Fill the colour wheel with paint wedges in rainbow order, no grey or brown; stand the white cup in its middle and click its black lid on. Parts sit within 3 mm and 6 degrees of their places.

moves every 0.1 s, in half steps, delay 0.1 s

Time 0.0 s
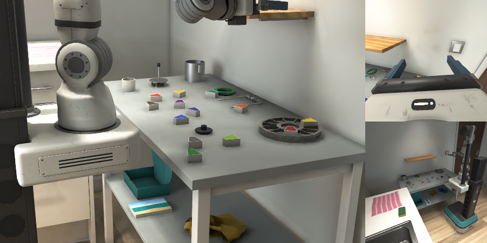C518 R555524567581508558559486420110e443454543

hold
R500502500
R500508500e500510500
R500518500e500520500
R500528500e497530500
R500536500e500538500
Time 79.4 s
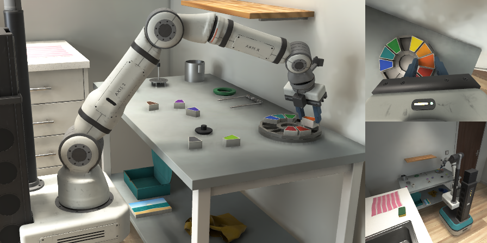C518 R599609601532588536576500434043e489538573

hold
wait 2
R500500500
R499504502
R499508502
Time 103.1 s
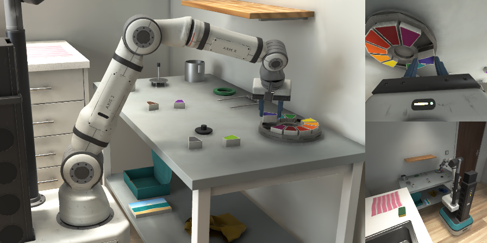C518 R570610615509589546402500519043e475542575

R500510500
R500512500
R498512499
R498510499
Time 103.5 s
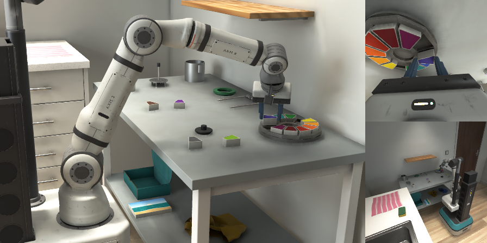C518 R570612615509588546402500519043e475543575

R500510500
R500510500
R500512500
R500508500
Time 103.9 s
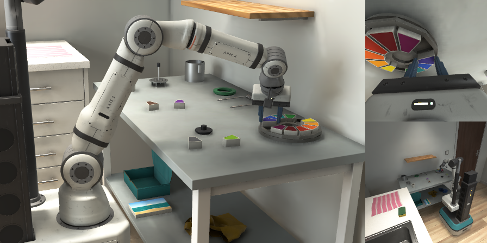C518 R570615615509588546402500519043e475543575

hold
hold
R500502500500500500516
hold
hold
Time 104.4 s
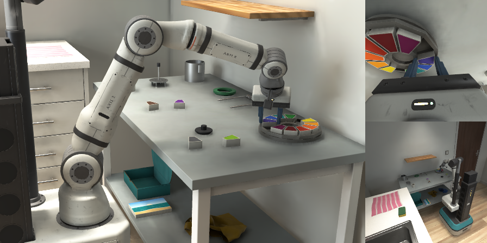C518 R570615615509588546402500519048e476543575

hold
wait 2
R500494500
R500482500
R492472507500498497500
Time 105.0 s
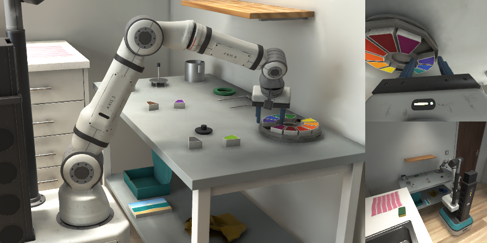C518 R570615615509588546402500519059e476543575

R479470517499494494500
R462474534493486490500
R447482550488478483500
R432488563484468475500
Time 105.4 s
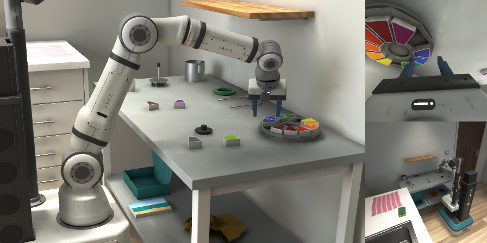C518 R567610618510589545401504514059e471541576

R424494567480460470500
R422496569477456467500
R424498570474452468500
R426498567472450471500
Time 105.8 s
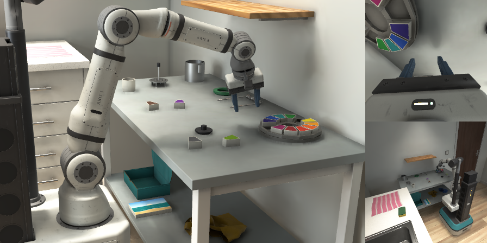C518 R552608632518592535404524486059e457536578

R428500565469450471500
R429502564469450471500
R429500564468448473500
R430500562465448476500
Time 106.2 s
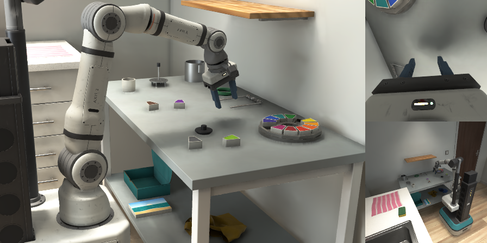C518 R536608647528593522426536443059e446534580

R429500564464448478500
R426502564463450479500
R425502566462450481500
R426502567465454483500
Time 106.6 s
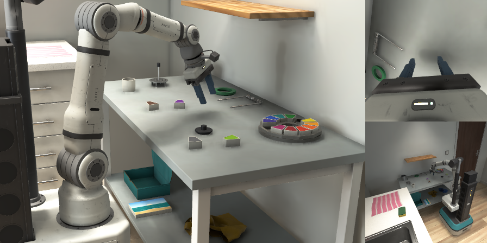C518 R523608659536593511453528416059e444534583

R428502565468460486500
R434504560470466490500
R442504554475472493500
R453506542484480495500
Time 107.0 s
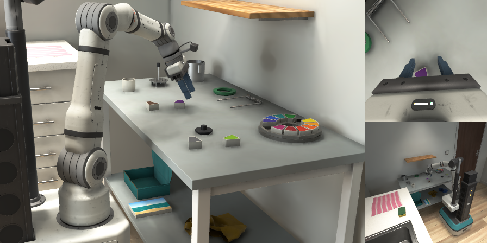C518 R509609672544590500483509402059e443536591

R464508531490486497500
R478508519493492500500
R490510510
R496508502
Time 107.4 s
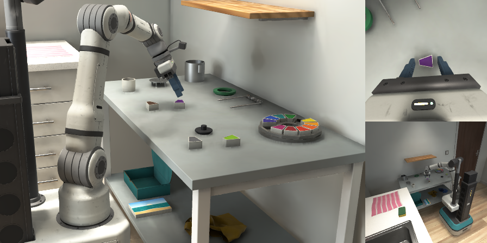C518 R501610679547588496494499400059e442537597

hold
R501502498
hold
hold
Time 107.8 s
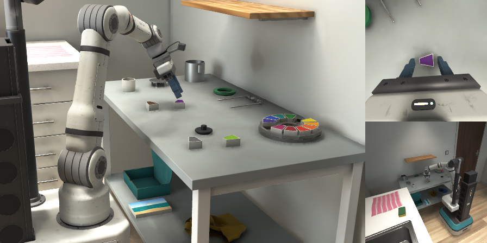C518 R501611679546588496494499400059e442537597

hold
R502516501501500498500
R504530501
R503534500500502497500
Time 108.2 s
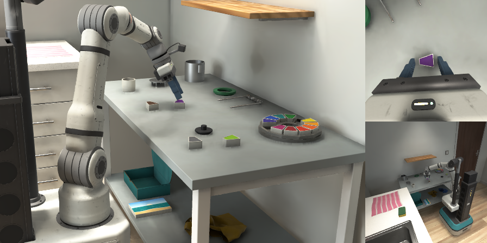C518 R501613679547588497494499400059e442538597

R501524498498502499478
R500514500500500500500
R500506500
hold
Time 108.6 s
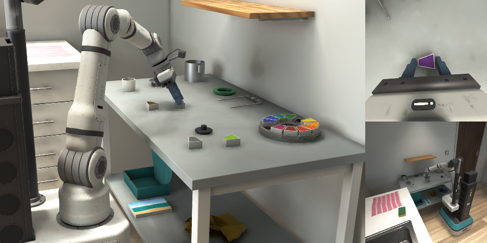C518 R501618679547588496493499400047e443538599

hold
hold
R500500500500500500493
R500500500500500500504
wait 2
R501480498
R504460491500502500500
R515446467500508500500
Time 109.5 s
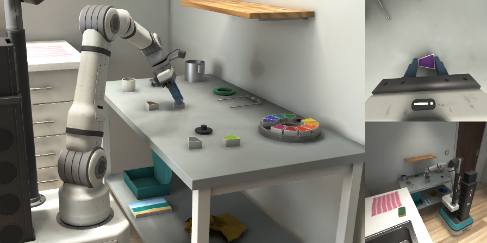C518 R501615679547588496493499400043e443538597

R529446439500514500500
R542458409499522502500
R549472389497530500500
R556488380497538500500
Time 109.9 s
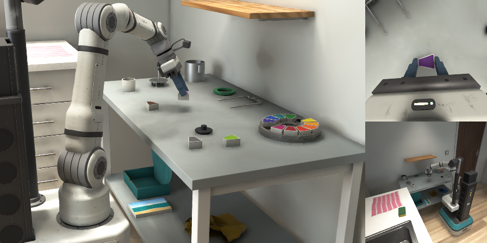C518 R506607668546588492484499401043e442536590

R558494378497544500500
R559500379497546500500
R561500380496548502500
R564500383498548503500
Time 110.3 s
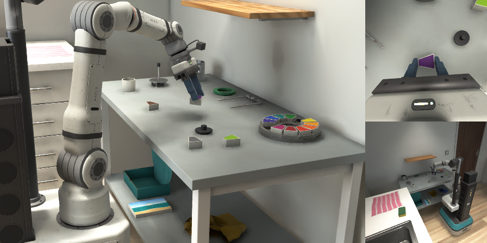C518 R518605643541588478457498410043e441534582

R568500388499548502500
R574500393497548500500
R582500399497548500500
R594502416499544502500
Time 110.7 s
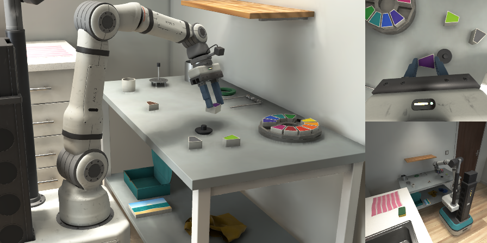C518 R531605620530589465429496429043e445534580

R602500435499540502500
R609502462499536502500
R611502484497532500500
R601504496497526500500
